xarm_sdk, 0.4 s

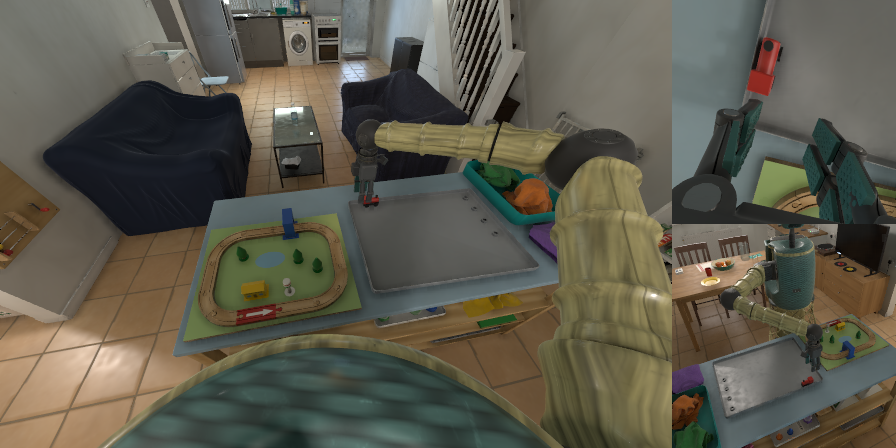R 805 -37 110, 0 1 -100, -97 -26 0, 56. Base. Camera 129 6 661, 68 6 -74, 9 -100 0
arm.set_servo_cartesian([804.5, -36.7, 109.8, 179.9, 0.7, -75.2])
arm.set_gripper_position(422)
base.move(0.0, 0.0, 0.0)

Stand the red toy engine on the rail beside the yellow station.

arm.set_servo_cartesian([850.3, -58.1, 86.6, 179.8, 0.3, -75.2])
base.move(0.1, 0.0, 0.0)
